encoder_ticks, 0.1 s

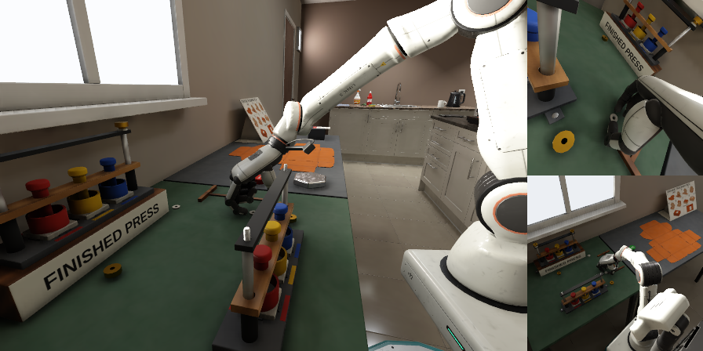R joints 33 13 115 37 45 -99, 569 -196 -1, 0 -1 -100, 95 31 0, 12, tips 24 43 155, 25 91 157, 9 62 106, -14 57 94, -30 55 85. Torso joints 411. Base. Camera 509 453 337, 4 -94 -33, -100 -4 0
2428,2190,3353,2472,2557,922,12,24,43,155,25,91,157,9,62,106,-14,57,94,-30,55,85,411,0,0,2048

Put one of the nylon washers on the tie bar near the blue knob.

2428,2191,3355,2474,2556,921,6,24,48,155,25,86,157,9,62,105,-14,57,93,-30,55,85,411,0,0,2048
